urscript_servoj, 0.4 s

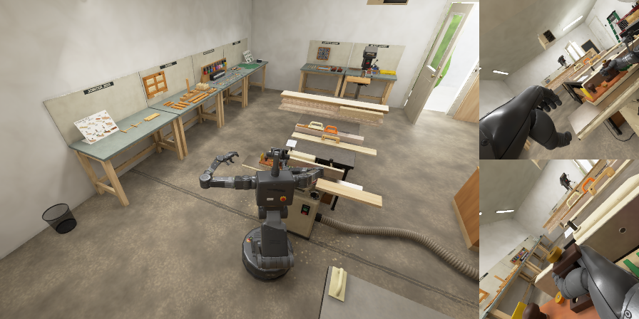R joints 72 47 -96 108 151 63 14, 612 -147 923, 77 64 -6, 64 -77 1, 0, tips 14 44 120, 21 48 124, 5 47 122, -13 47 121, -28 60 109. L joints 81 88 -76 109 -32 28 118, 489 307 1011, 43 -45 -78, -55 56 -62, 57, tips 15 -11 124, 21 -83 125, 4 -83 125, -13 -84 121, -27 -85 109. Torso joints 231. Base. Camera -1249 298 2289, 80 -1 -59, -2 -100 -1
servoj([1.2610, 0.8126, -1.6713, 1.8832, 2.6417, 1.1058, 0.2505]) # right
rq_move(255) # right
set_thumb([0.014, 0.044, 0.120]) # right
set_index([0.021, 0.048, 0.124]) # right
set_middle([0.005, 0.047, 0.122]) # right
set_ring([-0.013, 0.047, 0.121]) # right
set_little([-0.028, 0.060, 0.109]) # right
servoj([1.4054, 1.5429, -1.3231, 1.9079, -0.5508, 0.4897, 2.0553]) # left
rq_move(103) # left
set_thumb([0.015, -0.011, 0.124]) # left
set_index([0.021, -0.083, 0.125]) # left
set_middle([0.004, -0.083, 0.125]) # left
set_ring([-0.013, -0.084, 0.121]) # left
set_little([-0.027, -0.085, 0.109]) # left
set_torso([0.231])
set_base([0.000, 0.000, 0.0000])

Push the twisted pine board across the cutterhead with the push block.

servoj([1.3207, 0.8602, -1.6410, 1.9404, 2.6091, 1.0741, 0.2920]) # right
set_thumb([0.022, 0.083, 0.093]) # right
set_index([0.018, 0.021, 0.108]) # right
set_middle([0.005, 0.036, 0.116]) # right
set_little([-0.027, 0.058, 0.108]) # right
servoj([1.4063, 1.5508, -1.3220, 1.9146, -0.5451, 0.4899, 2.0517]) # left
rq_move(102) # left
set_ring([-0.013, -0.083, 0.121]) # left
set_base([0.000, 0.000, -0.0003])
